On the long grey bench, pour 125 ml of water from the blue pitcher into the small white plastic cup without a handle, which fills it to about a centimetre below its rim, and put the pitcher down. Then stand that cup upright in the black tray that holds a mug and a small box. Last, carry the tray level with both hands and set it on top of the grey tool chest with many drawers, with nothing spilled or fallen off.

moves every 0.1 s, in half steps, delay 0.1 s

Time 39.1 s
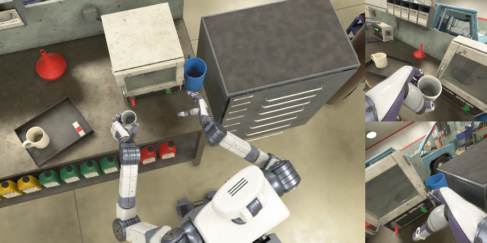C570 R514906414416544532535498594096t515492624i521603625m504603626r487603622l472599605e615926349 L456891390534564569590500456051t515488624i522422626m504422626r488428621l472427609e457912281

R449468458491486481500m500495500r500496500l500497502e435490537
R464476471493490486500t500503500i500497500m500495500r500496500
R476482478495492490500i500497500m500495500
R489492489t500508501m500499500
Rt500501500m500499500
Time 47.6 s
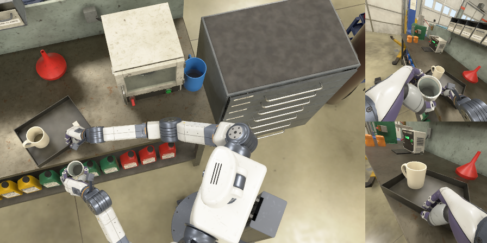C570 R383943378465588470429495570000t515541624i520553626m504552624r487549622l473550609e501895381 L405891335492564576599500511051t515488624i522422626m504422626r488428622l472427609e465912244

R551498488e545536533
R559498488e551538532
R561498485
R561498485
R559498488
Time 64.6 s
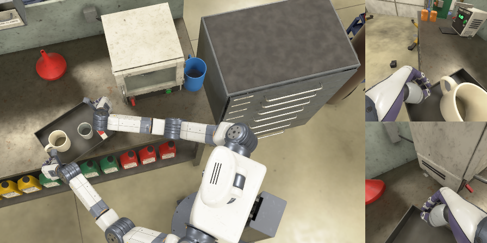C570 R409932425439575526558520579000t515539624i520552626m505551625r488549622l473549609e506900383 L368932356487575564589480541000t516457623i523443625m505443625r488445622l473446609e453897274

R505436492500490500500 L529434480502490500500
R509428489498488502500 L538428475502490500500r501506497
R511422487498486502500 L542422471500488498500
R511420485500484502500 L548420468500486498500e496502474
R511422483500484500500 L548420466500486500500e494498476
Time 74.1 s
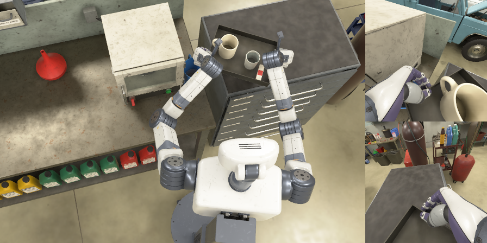C570 R624892477487575565598520497000t516538624i521551626m505551625r487548622l473549609e630895380 L544892472547575546583480449000t516457623i523444624m504444625r487447620l473446609e492898390

R500496496500500500500
hold
hold
hold
R500496498
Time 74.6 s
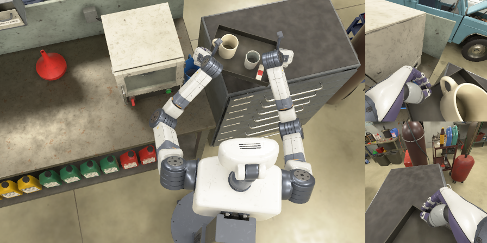C570 R624892477487575564598520496000t516538624i521551626m505551625r487548622l473549609e630895380 L544892472547575546583480449000t516457623i523444624m504444625r487447620l473446609e492898390

hold
hold
hold
hold
R509500507 L509500507
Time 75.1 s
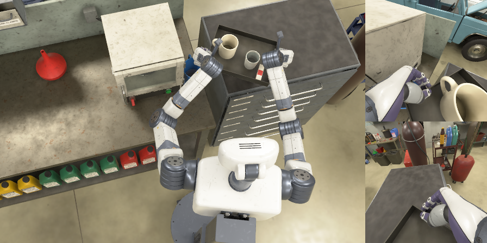C570 R624892477487575564598520496000t516538624i521551626m505551625r487548622l473549609e630895380 L544892472547575546583480449000t516457623i523444624m504444625r487447620l473446609e492898390

R519502517502500500500 L522504520500502500500
R532506528 L533506534r501505497
R539508533502502500500 L539506539502502500500e522474520
R545510541 L546510547500502498500e522464526
R549510544500502500500 L548512553500504498500e534462528
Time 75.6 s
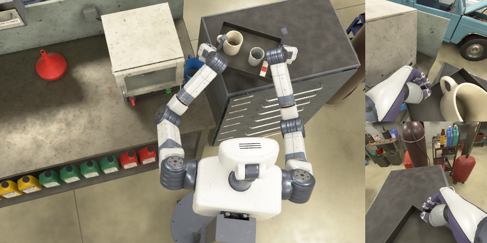C570 R631894483489575565598519495000t516538624i521551626m505551625r487548622l473549609e631893382 L551894480547575546583480447000t516457623i523444624m504444625r488447620l473446609e496895393

R554512550500502502500 L553514558e552464524
R556514550500502502500 L556514558500504500500e560464522
R556518550 L556516556i497516493m501512493r501504498e562462519
R549520544502502500500 L550520552500502498500
R539524535502502500500 L539524543500502498500i498515494
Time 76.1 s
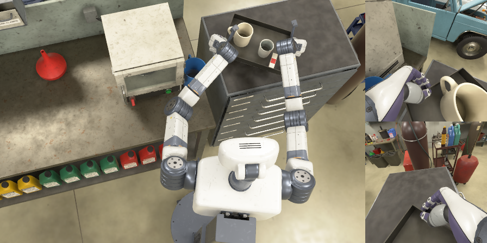C570 R645899496490575565598519493000t516538624i521551626m505551625r487548622l473549609e633884386 L564900495549575544581480445000t516457623i521444624m505444625r488447620l473446609e508886399

R528528526i498474486r501497499 L530528532i499513495m499511494r500503499
R517532515 L517534517
R509536507 L508538505e508500499
R502538500 L502538500e494500500
R498536498 L500534498i501512495m500512494r501504498e494502498
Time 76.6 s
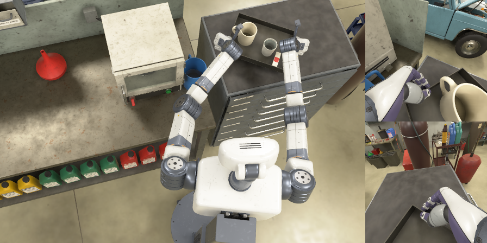C570 R650909502490575565598519492000t515538624i520551626m505551625r487548622l473549609e631878389 L570909501549575544581480445000t514457623i519444625m504444625r488446620l473446609e518882400

R498526496 L498526496e498506496
R498518496 L498518496e500508496
R500510498 L500510496i500513494m502513493e500504498
R500508498 L500508496
R500506498 L500508498r500502499
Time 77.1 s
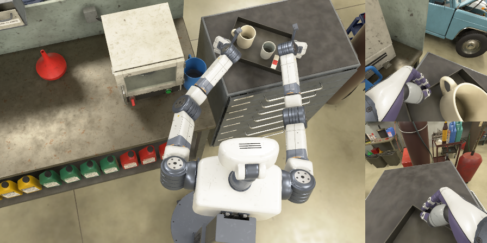C570 R650915502491575565598519492000t516538624i520551626m505551625r488548622l473549609e630880389 L570915501549575544581480445000t515457623i519444624m504444625r488447620l473446609e517883399

R498508496 L500506498t505471485i501512495m499511494
L500502498
R498502498
L500502498i499513495
Rm500498499
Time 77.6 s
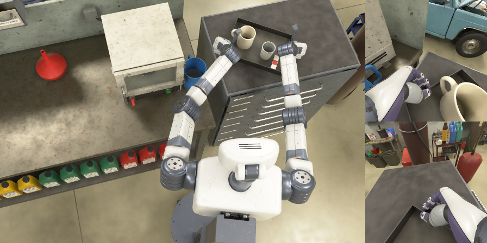C570 R650916501491575565598519492000t516538624i520551626m505551625r488548622l473549609e630880389 L570916501549575544581480445000t516457623i521444624m505444624r488447619l473446609e517883399

R498502500500500502500
hold
hold
hold
R500498500500500500500 L500498500
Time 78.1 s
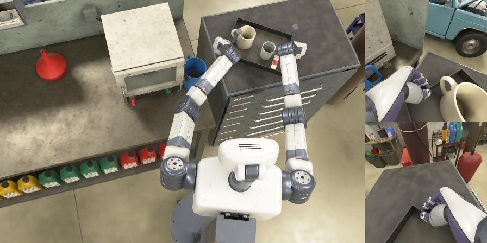C570 R650916501491575565598519492000t516538624i520551626m504551625r488548622l473549609e630880389 L570916501549575544581480444000t516457623i519444624m505444624r488447619l473446609e517883399

hold
hold
Lm500512494r500501500
R500500500t502520492i499484493m500499500r500499500 L500500500t503482492i501508497m500507497
Rt500504499i500497499m500499500 Lt500497499i500501500m500501500r500501500
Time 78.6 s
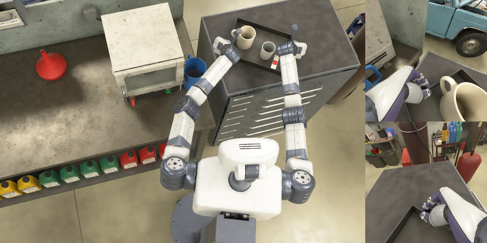C570 R650916501491575565598519492000t516538624i520551626m504551625r488548622l473549609e630879389 L570916501549575544581480445000t515457623i519444624m505444624r488446620l473446609e517883399

Rt500498500i499502500m500502500r500502500l500502500 L500500500500500500500t500502500i500498500m500498500r500498500l500498500
Rt500497500i499504500m500504500r500504500l500504500 Lt500503500i499496500m500496500r500496500l500496500
Rt500493499i500510499m500511501r500511500l500508500 Lt500510500i499492500m500492500r500496500l500490500
Rt500487500i500517499m500515500r500516500l499516500 Lt500514500i500488500m500489500r500489501l500487500
Rt499492500i500513500m500511500r501511500l499513500 Li501493500m499493500
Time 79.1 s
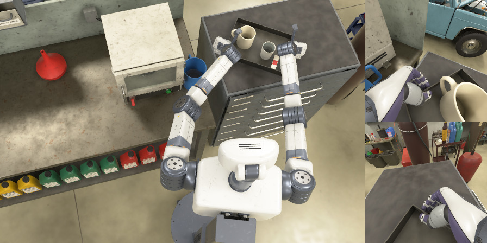C570 R650916502491575565598519492012t516532624i521559625m504559626r487556622l473555609e630879389 L570916501549575544581480444012t515465624i519437625m505438625r488442620l473439609e518883399

Rt499497500i500506500r500509500l500507500 Li502498500r500492501l500494500
Rl500506500 Lr500497501
Ri500499500 Li501501501
Lt500500501
Lm500500501
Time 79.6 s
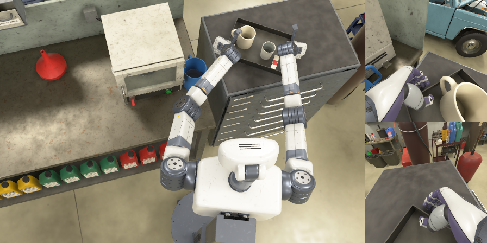C570 R650916502491575565598519492026t515526624i521568625m504567626r487567622l473569609e630879389 L570916501549575544581480445026t515474624i521433625m504433625r488433621l473431609e518883399

hold
Lr500499500
hold
hold
R500488498 L500488498
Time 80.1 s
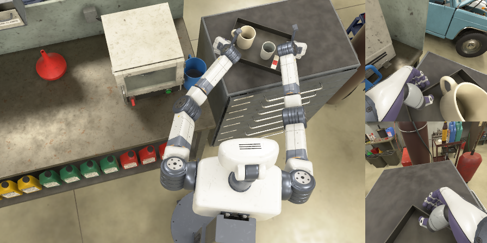C570 R650916501491575565598519492026t515526624i521568625m504567626r487567622l473570609e630879389 L570916501549575544581480445026t515474625i521433626m504432626r488432621l473431609e518883399

R498470496 L500472496
R497452492 L497452492
R497440490t500498500i500502500m500503500r500503500l500502500 L495440490t500503500i500498500m500498500r500498500l500497500
R500434480 L487432485
R502430470t500496500i500503500m500504500r500504500l500504500 L478430480i500498500
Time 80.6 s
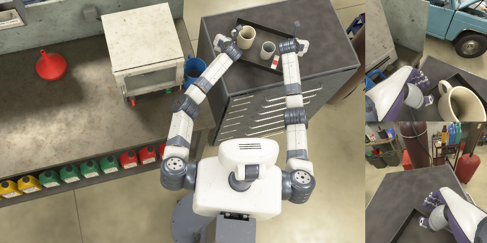C570 R650906500491575565598519492028t515525624i521569625m504569626r487569622l473571609e632880388 L569906499549575544581480445028t515475625i521432626m504432626r488431621l473429609e516882400

R505426454t500495501i500504500m500504500r500504500l500504500 L468426468t500504500i500495500m500496500r500496500l500496500
R508422443l500504500 L459422461t500502500i500498500m500498500r500498500l500498500e446498504
R508426443t500495500i500505500m500504500r500504500l500504500 L457426461t500505500i500495500m500494500r500495500l500495500e446494504
R506436449t500498500i500502500m500502500r500502500 L461436467t500502500i500498500m500498500r500498500l500498500
R503454464t500497500i500503500m500503500r500503500l500503500 L472452476t500504500i500496500m500496500r500496500l500496500
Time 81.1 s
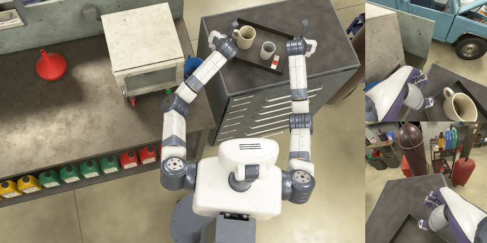C570 R651888488491575566598519492040t515519625i521575625m504574626r487575622l473577609e638885384 L560888491549575544581480445039t515480625i521427626m504426626r488426622l473424609e505881401

R506468473 L481468483
R503484486 L489484491
hold
L500498500
hold
